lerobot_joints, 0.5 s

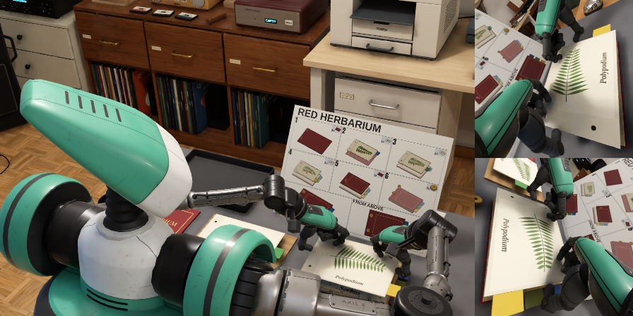R joints 58 71 -60 85 112 -56 -59, 520 -347 39, 3 4 -100, 53 84 5, 30, tips 16 16 108, 16 78 107, 6 44 74, -10 40 66, -22 39 59. L joints 66 2 -72 76 44 -58 17, 515 -185 39, 4 -4 -100, -62 79 -5, 32, tips 11 -14 108, 16 -77 108, 6 -43 74, -10 -40 66, -22 -39 59. Torso joints 237. Base. Camera -608 -613 1131, 72 42 -56, 46 -88 -7
{"right_j1.pos": 58.0, "right_j2.pos": 70.8, "right_j3.pos": -60.5, "right_j4.pos": 84.9, "right_j5.pos": 112.0, "right_j6.pos": -55.6, "right_j7.pos": -59.0, "right_grip.pos": 31, "right_thumb_x.pos": 16.0, "right_thumb_y.pos": 15.9, "right_thumb_z.pos": 107.5, "right_index_x.pos": 16.1, "right_index_y.pos": 77.6, "right_index_z.pos": 107.1, "right_middle_x.pos": 6.2, "right_middle_y.pos": 43.6, "right_middle_z.pos": 74.4, "right_ring_x.pos": -9.6, "right_ring_y.pos": 40.4, "right_ring_z.pos": 66.1, "right_little_x.pos": -21.5, "right_little_y.pos": 39.1, "right_little_z.pos": 59.3, "left_j1.pos": 65.8, "left_j2.pos": 2.2, "left_j3.pos": -71.6, "left_j4.pos": 76.0, "left_j5.pos": 43.7, "left_j6.pos": -58.1, "left_j7.pos": 17.0, "left_grip.pos": 33, "left_thumb_x.pos": 11.3, "left_thumb_y.pos": -13.6, "left_thumb_z.pos": 108.4, "left_index_x.pos": 16.4, "left_index_y.pos": -77.4, "left_index_z.pos": 107.7, "left_middle_x.pos": 6.1, "left_middle_y.pos": -43.4, "left_middle_z.pos": 73.9, "left_ring_x.pos": -9.7, "left_ring_y.pos": -40.3, "left_ring_z.pos": 65.5, "left_little_x.pos": -21.6, "left_little_y.pos": -39.4, "left_little_z.pos": 58.9, "t1.pos": 237.0, "forward.pos": 0.0, "left.pos": 0.0, "turn_left.pos": 0.0}

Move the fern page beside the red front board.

{"right_j1.pos": 58.5, "right_j2.pos": 70.9, "right_j3.pos": -60.4, "right_j4.pos": 86.5, "right_j5.pos": 111.4, "right_j6.pos": -55.5, "right_j7.pos": -56.9, "right_grip.pos": 15, "right_thumb_x.pos": 20.1, "right_thumb_y.pos": 18.9, "right_thumb_z.pos": 105.2, "right_index_x.pos": 16.1, "right_index_y.pos": 77.5, "right_index_z.pos": 107.1, "right_middle_x.pos": 6.2, "right_middle_y.pos": 43.6, "right_middle_z.pos": 74.8, "right_ring_x.pos": -9.6, "right_ring_y.pos": 40.4, "right_ring_z.pos": 66.2, "right_little_x.pos": -21.5, "right_little_y.pos": 39.1, "right_little_z.pos": 59.6, "left_j1.pos": 66.3, "left_j2.pos": 2.3, "left_j3.pos": -71.2, "left_j4.pos": 77.0, "left_j5.pos": 43.8, "left_j6.pos": -58.8, "left_j7.pos": 17.7, "left_grip.pos": 16, "left_thumb_x.pos": 21.1, "left_thumb_y.pos": -19.2, "left_thumb_z.pos": 104.2, "left_index_x.pos": 16.4, "left_index_y.pos": -77.7, "left_index_z.pos": 107.8, "left_middle_x.pos": 6.2, "left_middle_y.pos": -43.5, "left_middle_z.pos": 74.1, "left_ring_x.pos": -9.8, "left_ring_y.pos": -40.3, "left_ring_z.pos": 65.7, "left_little_x.pos": -21.4, "left_little_y.pos": -39.4, "left_little_z.pos": 59.1, "t1.pos": 237.0, "forward.pos": 0.0, "left.pos": 0.1, "turn_left.pos": 0.0}
